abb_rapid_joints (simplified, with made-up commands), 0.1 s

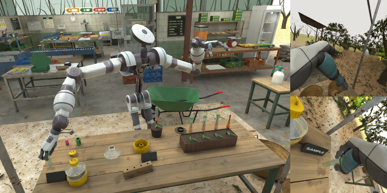R joints 73 90 -92 67 53 -41 49, 415 -1029 151, -28 -26 -93, 66 -75 1, 20, tips 21 37 153, 34 78 154, 9 76 155. L joints 46 61 13 135 35 -89 84, 591 450 714, 81 -20 -55, -49 -75 -44, 119, tips 21 14 152, 30 -130 154, 6 -130 154. Torso joints 540. Base. Camera 1609 -964 1041, -77 48 -42, 54 84 -2
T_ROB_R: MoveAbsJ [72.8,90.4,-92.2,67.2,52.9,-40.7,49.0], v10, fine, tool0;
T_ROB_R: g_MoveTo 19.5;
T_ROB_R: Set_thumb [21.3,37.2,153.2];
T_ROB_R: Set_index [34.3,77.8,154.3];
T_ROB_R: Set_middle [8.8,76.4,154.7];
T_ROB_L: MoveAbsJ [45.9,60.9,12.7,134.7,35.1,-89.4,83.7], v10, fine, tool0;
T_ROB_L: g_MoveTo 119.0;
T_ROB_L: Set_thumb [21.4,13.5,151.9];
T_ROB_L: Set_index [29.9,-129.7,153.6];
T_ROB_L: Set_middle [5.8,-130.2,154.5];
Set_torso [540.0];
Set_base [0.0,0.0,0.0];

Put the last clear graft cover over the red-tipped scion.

T_ROB_R: MoveAbsJ [74.1,93.7,-89.3,75.8,51.0,-44.4,47.5], v400, fine, tool0;
T_ROB_R: g_MoveTo 4.6;
T_ROB_R: Set_thumb [22.3,47.2,151.2];
T_ROB_R: Set_index [33.5,73.3,153.0];
T_ROB_R: Set_middle [8.8,71.4,152.6];
T_ROB_L: MoveAbsJ [45.9,60.9,12.6,134.6,35.0,-89.4,83.7], v10, fine, tool0;
T_ROB_L: Set_thumb [21.3,13.5,151.9];
T_ROB_L: Set_index [29.9,-129.5,153.6];
T_ROB_L: Set_middle [5.8,-130.1,154.5];
Set_base [0.0,-0.1,0.0];
